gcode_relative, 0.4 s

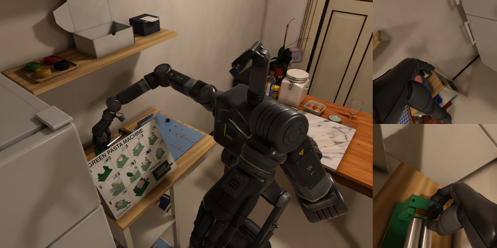R 412 -603 144, 0 -2 -100, 100 6 0, 27, tips 16 24 125, 27 66 126, 4 67 126, -10 41 62, -22 41 56. L 515 322 622, 0 0 -100, -100 0 0, 96, tips 15 12 123, 21 -106 124, 4 -106 125, -13 -107 122, -28 -104 102. Base. Camera 746 514 1090, -50 -62 -61, -77 63 -2

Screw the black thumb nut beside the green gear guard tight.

T1 G91 G1 X0.0 Y0.0 Z0.0 A0.0 B0.0 C0.0 S8.0
T1 M100 (thumb) 0.1 14.0 -2.1
T1 M100 (index) -3.4 -9.8 -1.1
T1 M100 (middle) 2.2 -8.1 -1.0
